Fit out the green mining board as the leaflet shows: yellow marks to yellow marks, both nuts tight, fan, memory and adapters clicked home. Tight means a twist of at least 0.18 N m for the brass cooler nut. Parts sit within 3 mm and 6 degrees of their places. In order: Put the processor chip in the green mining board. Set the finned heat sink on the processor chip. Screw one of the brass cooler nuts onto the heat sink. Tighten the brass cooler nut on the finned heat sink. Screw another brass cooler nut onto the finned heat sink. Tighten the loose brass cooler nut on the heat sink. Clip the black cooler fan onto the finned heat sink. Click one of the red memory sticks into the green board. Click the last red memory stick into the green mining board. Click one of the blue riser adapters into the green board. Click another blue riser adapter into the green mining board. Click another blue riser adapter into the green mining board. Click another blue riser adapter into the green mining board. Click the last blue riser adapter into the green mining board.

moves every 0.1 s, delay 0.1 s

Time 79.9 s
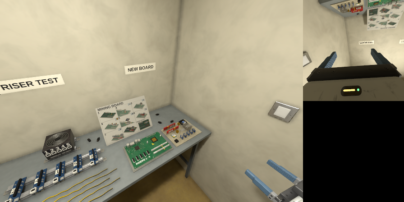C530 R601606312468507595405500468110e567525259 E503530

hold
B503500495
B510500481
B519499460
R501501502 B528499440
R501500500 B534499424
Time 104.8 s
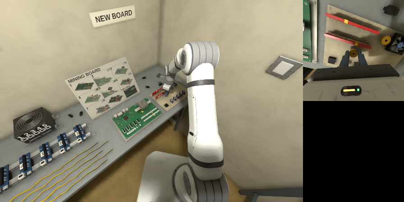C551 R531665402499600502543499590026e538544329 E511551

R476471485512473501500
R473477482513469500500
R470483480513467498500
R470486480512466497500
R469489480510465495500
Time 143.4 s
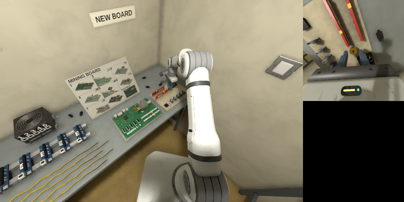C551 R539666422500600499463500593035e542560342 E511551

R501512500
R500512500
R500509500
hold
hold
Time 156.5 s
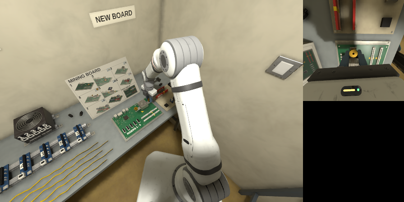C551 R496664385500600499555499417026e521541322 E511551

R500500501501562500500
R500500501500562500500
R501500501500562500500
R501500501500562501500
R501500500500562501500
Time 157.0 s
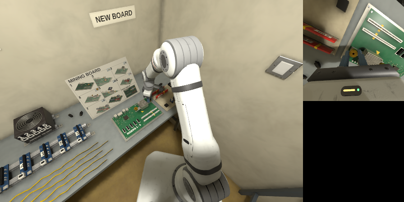C551 R496664385500600500452500412026e521541322 E511551

R501500500500549500500
R500500500500526500500
R500500500500508500500
hold
hold
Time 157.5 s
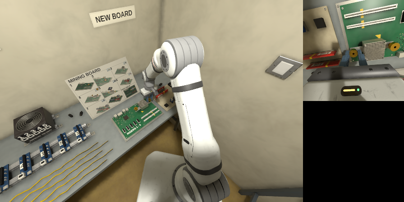C551 R496664385500600500419500442026e521541322 E511551

R500500500500494500510
R500500500500485500505
R500500500500467500500
R500499500500450500500
R500499499500441499500
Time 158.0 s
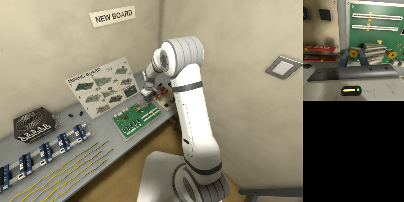C551 R496664385499600500441500419031e521541322 E511551

R500500499501438499500
R500500499500438500500
R500500500500438500500
R500500500500438500500
R500500499500438500500
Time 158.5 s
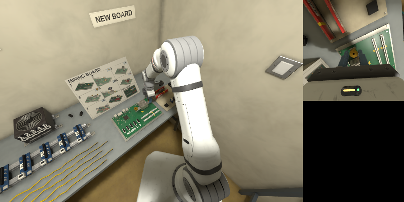C551 R496664385500600500543500410031e521541322 E511551

R500499499500438500500
R500499500500438499500
R500500500501438499500
R500500500500438500500
R501500500500438500500
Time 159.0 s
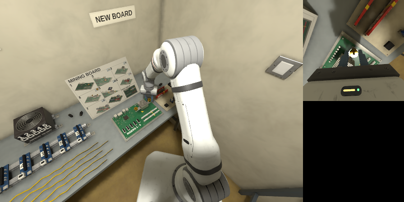C551 R496664385500600500600500507031e521541322 E511551

R501500500500438500500
R500500500500438499500
R500499500500438499500
R500499500500438500500
R500500500500438500500
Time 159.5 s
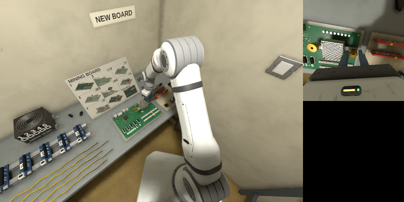C551 R497664385500600500549500587031e521541322 E511551

R500500500501439500500
R500500500501438500500
R500500500500438500500
R500500501500438499500
R500500501500438499500
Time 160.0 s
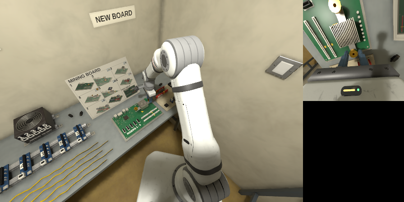C551 R496664385500600500446500584031e521541322 E511551

R500499500500438500500
R500499499500438500500
R500500500501442500500
R500500500501462500500
R500500500500485500500
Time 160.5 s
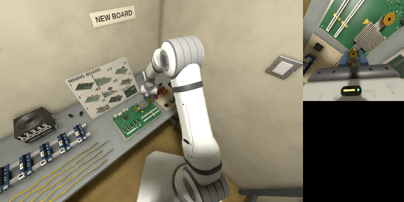C551 R497664385500600501400500493031e521541322 E511551

hold
hold
R500500500500506500491
R500499500500515500500
R500500500500533500500
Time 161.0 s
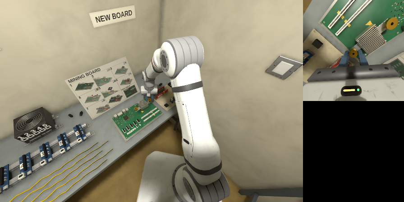C551 R497664385500600500400500500026e521541322 E511551

R500500500500550500500
R500500500500560501500
R500499500500562501500
R500500500500562500500
R500500500500562500500
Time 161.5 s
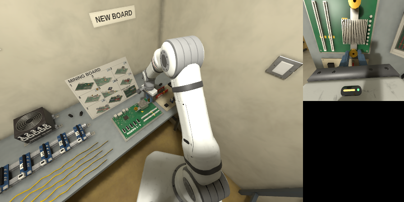C551 R497664385500600500444500583026e521541322 E511551

R499500500500562500500
R499500500500562501500
R499500500500562501500
R499500500500562501500
R499500500500562501500
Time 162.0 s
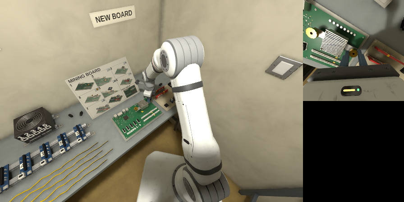C551 R497664385500600500538499593026e521541322 E511551

R499500500500562501500
R499500500500562501500
R499500501500562501500
R499500501500562501500
R499500501500562501500
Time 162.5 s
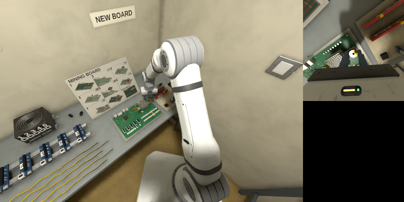C551 R497664385500600500600500499026e520541322 E511551

R499499501500562501500
R499499501500562501500
R500499501500562501500
R500499501500562501500
R500500501500562500500
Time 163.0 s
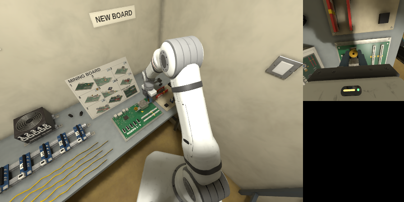C551 R496664385500600500555500416026e521541322 E511551

R500500501500562500500
R500499501500562500500
R500499501500562500500
R500499501500562500500
R500499500500558501500
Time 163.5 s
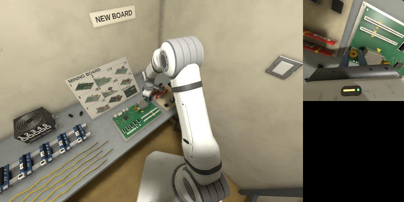C551 R496664385500600500452500413026e520541322 E511551

R500499500501538501500
R500499500500516500500
hold
R500499500500500500500
hold
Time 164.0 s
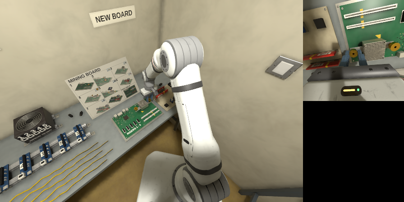C551 R496664385500600500418500442026e521541322 E511551

hold
R500500500500494500510
R500500500500485500505
R500500500501467500500
R500500500501450500500
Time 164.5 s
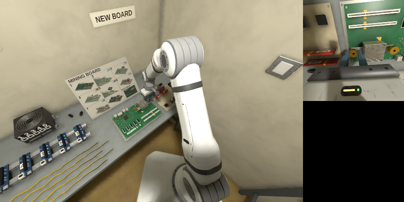C551 R496664385500600500433500426035e521541322 E511551

R500500500500440500500
R500499500500438499500
R500500500500438499500
R500500499501438500500
R500500499500438500500
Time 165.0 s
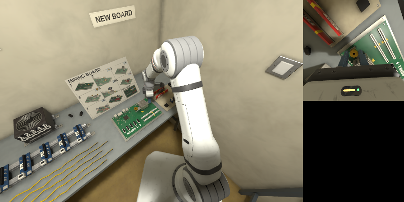C551 R496664385500600500523500403031e521541322 E511551

R501500499500438499500
R500500500500438499500
R500500500501438500500
R500499500501438500500
R501499499500438499500
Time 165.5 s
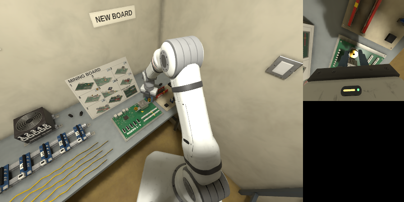C551 R496664385499600501597501475031e521541322 E511551

R500499500500438499500
R500500500500438499500
R500500500501438500500
R501500500500438500500
R501500500500438499500
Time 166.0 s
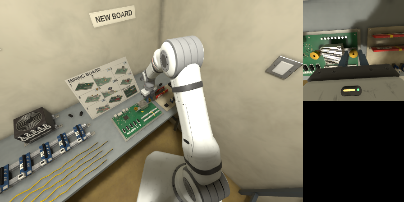C551 R497664385499600501567500574031e521541322 E511551

R500500500501438499500
R500500500501438500500
R500499500500438500500
R500500500500438499500
R500500500501438499500
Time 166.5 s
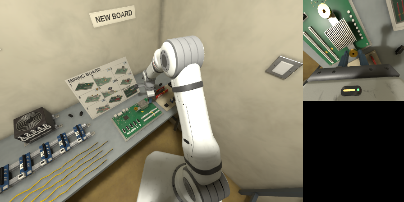C551 R497664385499600500465499594031e521541322 E511551

R500500500501438500500
R500499501500439500500
R500500501500439499500
R500500500501442499500
R500500499501462500500
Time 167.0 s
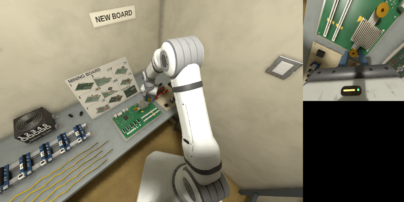C551 R497664385500600500401500514031e521541322 E511551

R500499500500484500500
hold
hold
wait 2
R500500499
hold
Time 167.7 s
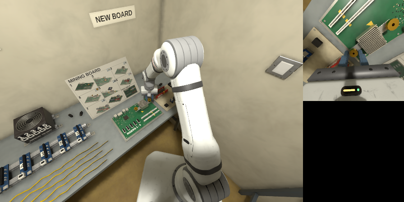C551 R497664385500600500400500490031e521541322 E511551

hold
hold
R500500500500506500469
R500500500500515501500
R500500500500533501500
R501500500500550500500
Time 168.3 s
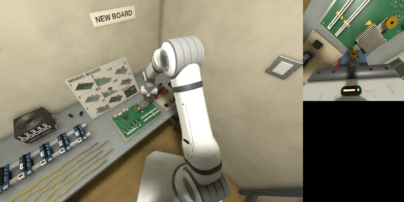C551 R497664385499600500400499499027e521541322 E511551

R501500499500560500500
R501500499500562501500
R501500499499562501500
R501500499499562501500
R500500499500562501500
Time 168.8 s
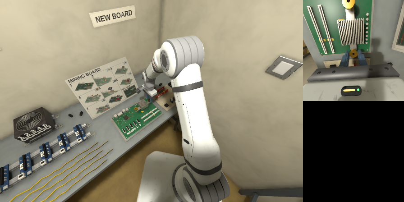C551 R497664385500600501444499583026e521541322 E511551

R500500500500562500500
R500500500499562501500
R500500500500562501500
R500500500500562501500
R500500500499562501500
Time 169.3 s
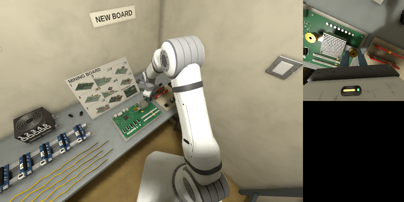C551 R497664385500600501547499588026e521541322 E511551

R500500500499562501500
R500500500499562501500
R500500500500562501500
R500500501500562501500
R500500501500562501500
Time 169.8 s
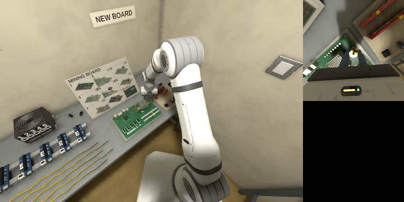C551 R497664384501600500599500488026e521541322 E511551

R500500501500562501500
R500500501500562502500
R501500501500562501500
R501500501500563501500
R501500501500563501500
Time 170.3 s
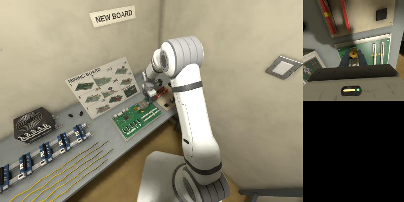C551 R496664385500600500536500407026e521541322 E511551

R501500501500562501500
R501500500500562500500
R501500500500562500500
R501500500500559500500
R501500500500539500500
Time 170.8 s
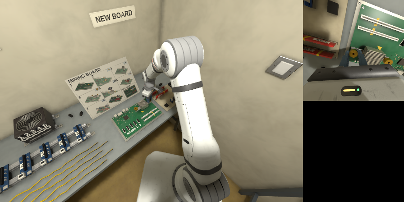C551 R496664385499600501435500424026e521541322 E511551

hold
hold
hold
R501500500500501500510
R501500500500501500505
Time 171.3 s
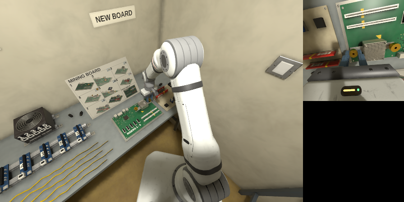C551 R497664385500600501419500442029e521541322 E511551

hold
hold
hold
hold
R500499500499488500500
R500499500499467500500
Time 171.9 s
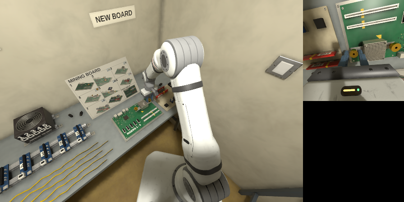C551 R497664385500600501419500441031e521541322 E511551

R500500500500450500500
R500500499500443500500
R499500499500441500500
R499500500501440500500
R500500500501439500500
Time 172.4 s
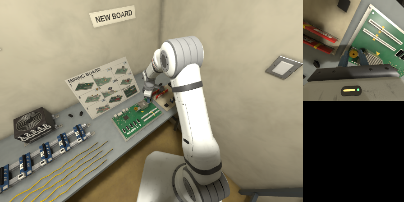C551 R496664385499600500495500400031e521541322 E511551

R501499499500439499500
R500499499500440499500
R500500500500440500500
R500500500500440500500
R500500500500440500500
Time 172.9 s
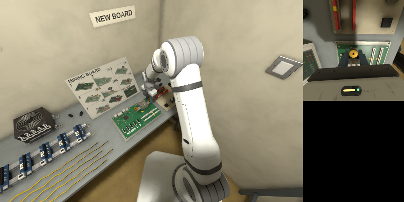C551 R497664385500600500585500447031e521541322 E511551

R500500500500440500500
R500500500500440500500
R501500500501440500500
R501500499501440500500
R500499499500453500500
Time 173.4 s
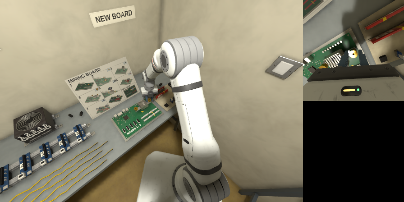C551 R497664385500600500588500548031e521541322 E511551

R500499500500475499500
hold
hold
hold
R500500500500500500469
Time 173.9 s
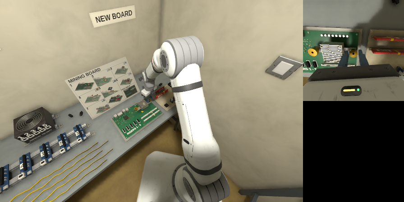C551 R497664385500600500568500574031e521541322 E511551

hold
hold
hold
hold
hold
R500500500500512500500
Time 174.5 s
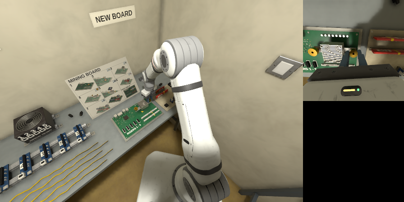C551 R497664385500600500568500574025e521541322 E511551

R500500500500534500500
R500500500500552501500
R500500500500558501500
R500500500500559501500
R500500500499559500500
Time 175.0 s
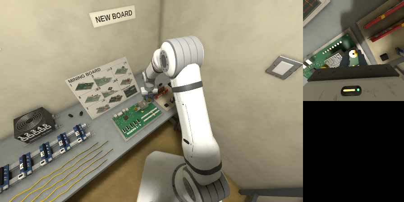C551 R497664385500600500599500514025e521541322 E511551

R500500500499560500500
R500500500500560500500
R500500500500560500500
R500500500500560501500
R500500500500558501500
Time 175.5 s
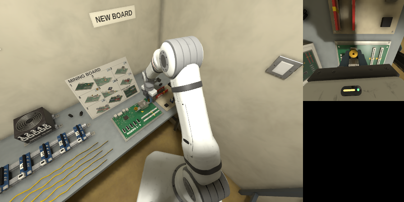C551 R496664385500600500555500417027e521541322 E511551

R500500500500555500500
R500500500500550500500
R500500500500545500500
R501500500500540500500
R501500500500535500500
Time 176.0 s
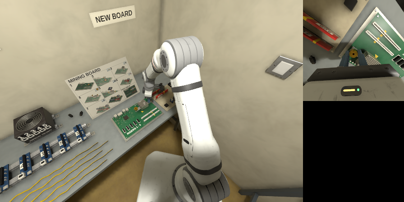C551 R496664385500600500482500402026e521541322 E511551

R500500500500526500500
R500499500500514500500
hold
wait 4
R500499501
hold
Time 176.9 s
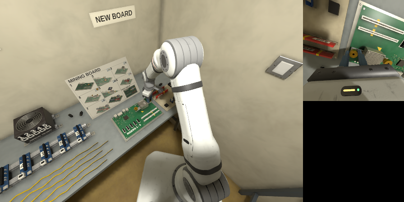C551 R497664385500600500454500411026e521541322 E511551

hold
R500499501500501500510
R500499501500501500505
hold
R500499500
R500497499
R500493499
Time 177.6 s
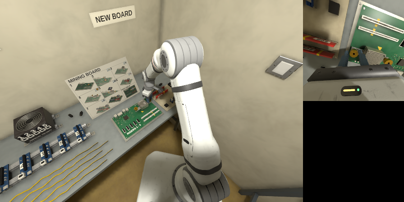C551 R497664385500600500453500412031e521541322 E511551

R500488500
R500484500
R500486500
hold
hold
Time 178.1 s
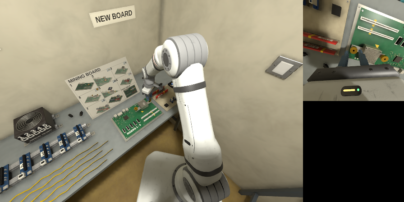C551 R497658385500600500453500412031e522539320 E511551

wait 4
R500500499
hold
hold
R500500500
hold
R500500500500499500504
R498497498501495501500
R496494496503490501500
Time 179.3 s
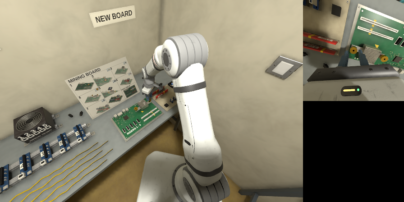C551 R496658385500600500454500411035e522538319 E511551

R493492494505482501500
R490494492506476501500
R488496490506469501500
R487497488506465500500
R485497488506463499500
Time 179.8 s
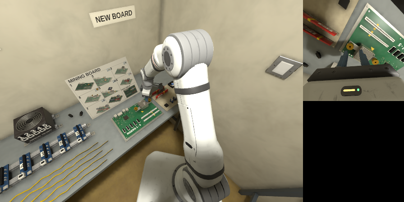C551 R492656381496600508493508401035e521534313 E511551

R484498487506463498500
R485498487505463497500
R485499487503462496500
R485500487502462495500
R485500488501462495500
